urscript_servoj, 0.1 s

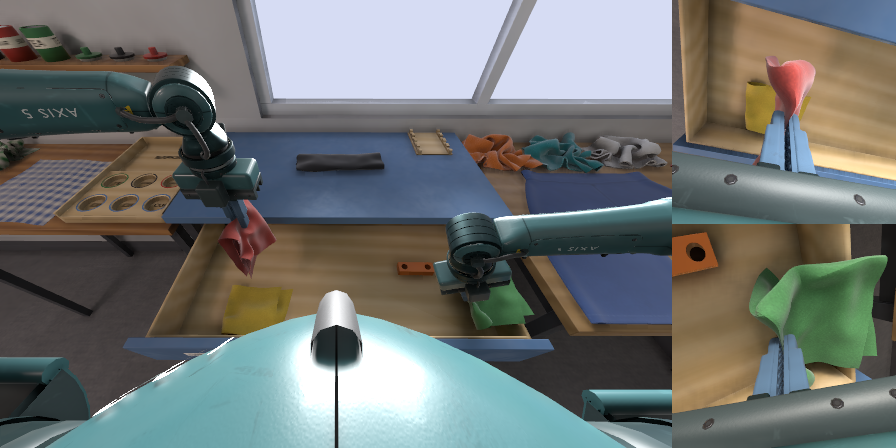R joints 89 55 -115 133 -112 94 81, 308 -278 760, 0 -39 -92, 0 -92 39, 3. L joints 113 48 -107 118 -77 83 67, 390 180 899, 0 1 -100, 0 -100 -1, 3. Torso joints 286. Base. Head 0 49. Camera 107 0 1211, 66 0 -75, 0 -100 0
servoj([1.5618, 0.9621, -2.0089, 2.3173, -1.9564, 1.6481, 1.4167]) # right
rq_move(248) # right
servoj([1.9637, 0.8369, -1.8745, 2.0681, -1.3477, 1.4513, 1.1770]) # left
rq_move(249) # left
set_torso([0.286])
set_base([0.000, 0.000, 0.0000])
set_head([0.0015, 0.8511])

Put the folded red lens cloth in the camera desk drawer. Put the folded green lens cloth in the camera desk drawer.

servoj([1.5173, 0.8678, -2.0193, 2.2801, -1.9738, 1.6729, 1.4886]) # right
rq_move(255) # right
rq_move(245) # left
